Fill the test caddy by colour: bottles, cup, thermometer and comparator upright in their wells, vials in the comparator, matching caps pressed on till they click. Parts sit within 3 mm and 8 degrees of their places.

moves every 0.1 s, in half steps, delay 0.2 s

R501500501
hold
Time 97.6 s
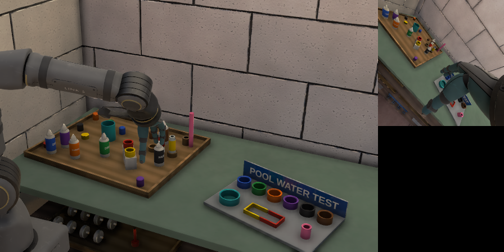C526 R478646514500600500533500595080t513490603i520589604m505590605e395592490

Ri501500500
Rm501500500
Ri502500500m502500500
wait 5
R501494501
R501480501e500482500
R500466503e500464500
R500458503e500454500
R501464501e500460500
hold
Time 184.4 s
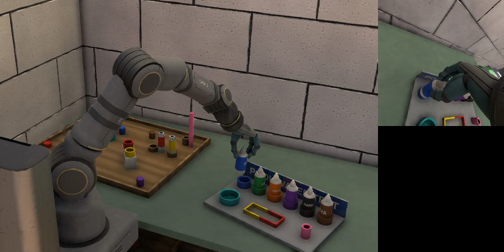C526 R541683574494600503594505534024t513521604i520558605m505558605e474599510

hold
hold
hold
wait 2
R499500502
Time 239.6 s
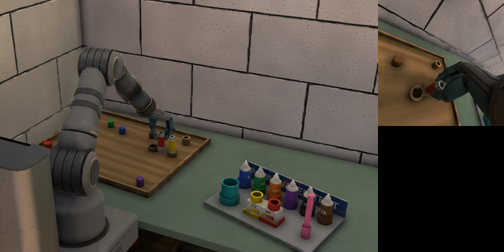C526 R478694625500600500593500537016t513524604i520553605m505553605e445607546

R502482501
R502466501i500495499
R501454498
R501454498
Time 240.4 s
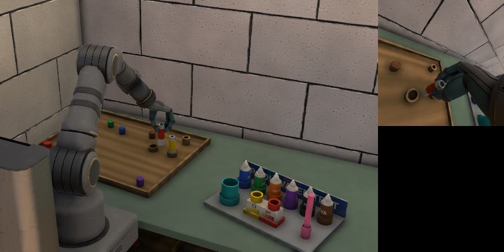C526 R478686625500600500593500537016t513524604i521553605m505553605e445604543

Rt501508498
Rm500496498
R504488495
R511470486
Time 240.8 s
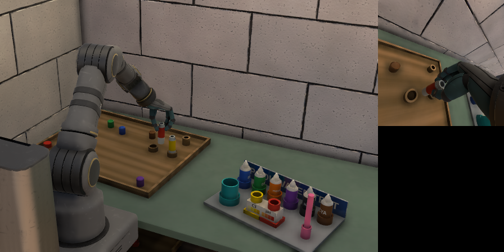C526 R478686625500600500593500537015t512524604i521553605m505552605e445604543

R524448473
R539430455500498500500
R556432434
R573446413500496500500
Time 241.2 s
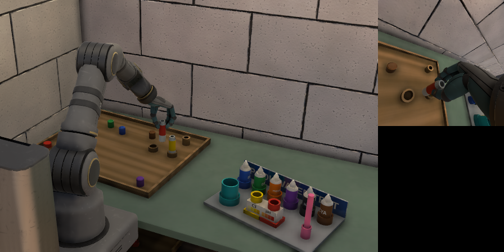C526 R481679621500600500593500537015t512524604i521553605m506552605e446600538

R584466399500496500500t502510497i498494498
R591480391500496500500
R593488388500496500500
R593490388500496500500
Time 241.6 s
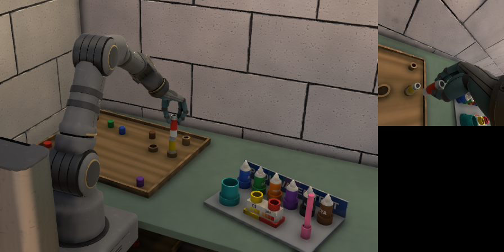C526 R492672608501600501592499539015t513525604i520553605m506552605e447592525

R593490388501494498500
R593490388
R593490388500496500500
R593490388500496500500
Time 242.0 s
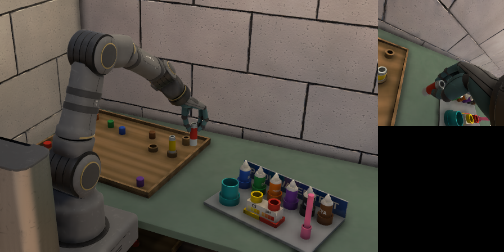C526 R508670589501600501591499542015t513525604i520553605m506552605e447588515

R593490388500494500500
R593490388
R593490388500494497500
R595490389500494497500
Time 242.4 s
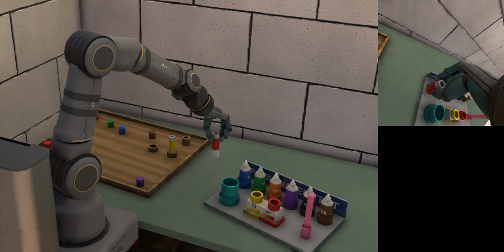C526 R523668570501600502590499544015t513525604i520553605m506552605e449587508

R595492389
R594494390501494498500
R589508392501494498500
R586530397501494498500
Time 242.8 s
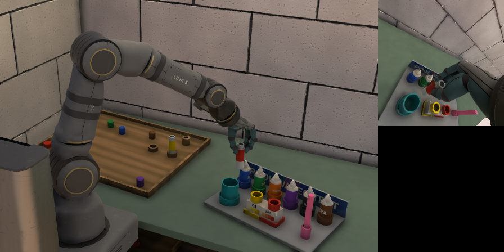C526 R539667552501600502588498547015t513525604i520553605m506552605e454588505

R574544411
R558546431
R536534455498498499500
R519518477
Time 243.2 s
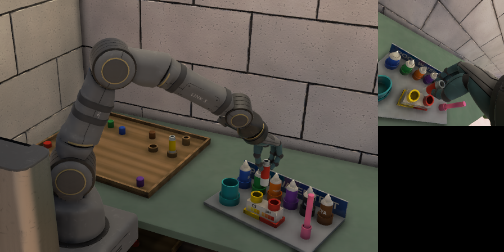C526 R553672535502600503587497549015t513525604i520553605m506552605e464591501

hold
hold
hold
hold
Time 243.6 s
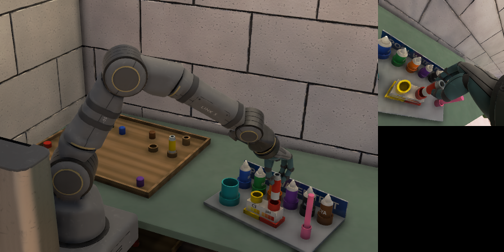C526 R557675530502600502587497550015t513525604i520553605m506552605e466593500

hold
R499500504
hold
R497500503
R499500502
hold
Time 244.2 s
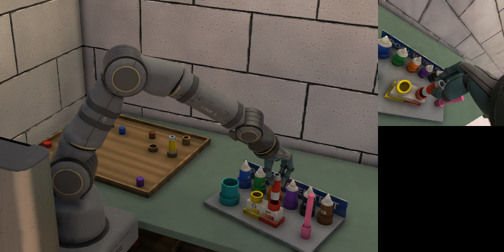C526 R556675531502600502587497550015t513525604i520553605m506552605e466593500

R502500501502498501500
hold
hold
R499506502
R500510500502500501500
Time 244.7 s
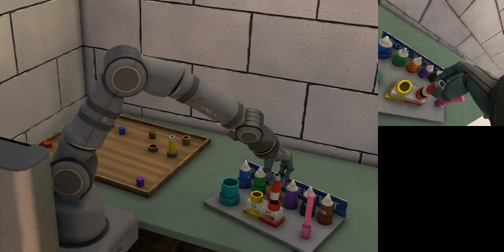C526 R556675531502600503586497550015t513525604i520553605m506552605e467593499

R500514500
R502514501
R502514501
R500514500
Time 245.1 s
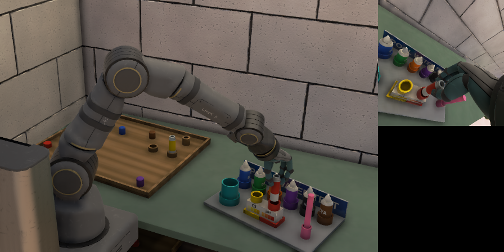C526 R556677531501600504586497550015t513525604i520553605m506552605e468593499

R500516500t500509498
R499520502
R500522503
R500522503
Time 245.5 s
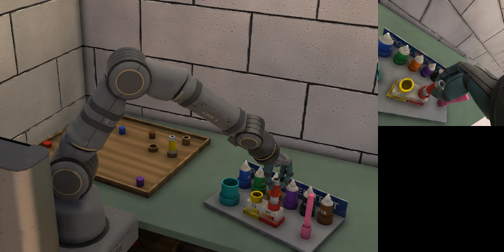C526 R556679531501600504586497550015t513524604i520553605m506552605e469594499

R500516500
hold
hold
hold
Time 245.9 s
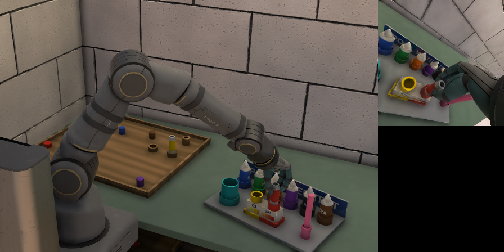C526 R556683531501600504586497550015t512524604i520552605m506552605e470595498

R500500503500498500500t501507498i500496499m499497499
R502500501500496500500t500503500i500499500m500499500e504502488
Rt500499500i500501500m500501500
R500496500t500499500i500501500
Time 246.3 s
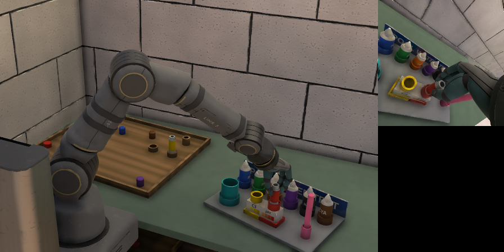C526 R556683531501600504586497551016t512524604i520553605m505552605e470595498

R499478502500498500500t500498500i500502500m500502500
R497458503t500498500i500503500m500503500
R493444512t500494500i500506500m500507500
R483444525t500498500i500502500m500503500
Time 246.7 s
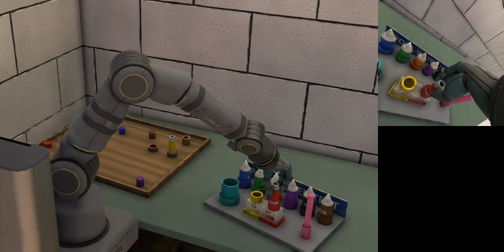C526 R556679531501600504585497552021t512522604i520556605m505555605e469594497

R461458551500498500500t501494500i500506500m500507500
R440478578t501497500i500505500
R424494598499496502500
R416500610
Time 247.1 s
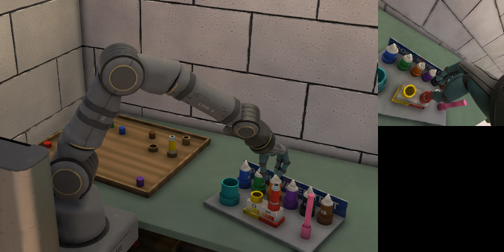C526 R551672538501600504585497553032t513517605i520561605m505562605e463591500

R415504611497496500500
R414504613
R412506612499496502500
R414504613
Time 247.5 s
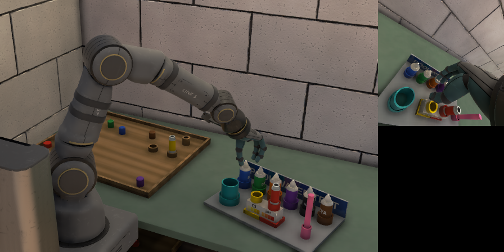C526 R537673556501600502584498555034t513516604i520563605m505563605e456589506

R414506613499496502500
R413504615
R411504613
R411504613500498500500
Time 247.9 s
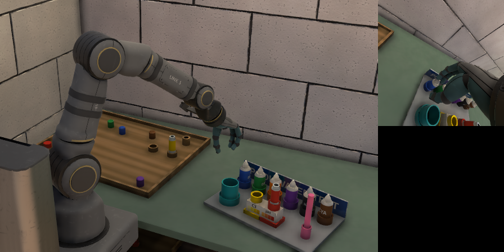C526 R522674575500600502583499556034t513516604i520563605m505563605e451588512

R412506612500496500500
R414506613
R414510613499496502500
R415514611
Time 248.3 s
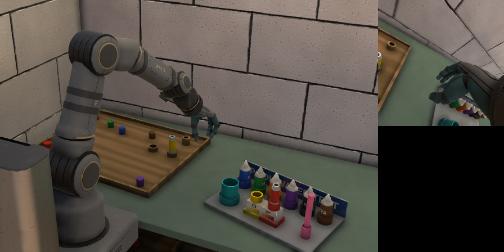C526 R507675594500600501582499558034t513516604i520563605m505563605e447590520

R417530606499496502500
R425544596
R440548578
R455540556
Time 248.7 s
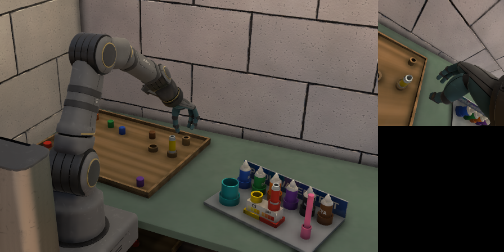C526 R493679612500600500581500559034t513516604i520563605m505563605e445595531

R475524531
R489512514
hold
hold
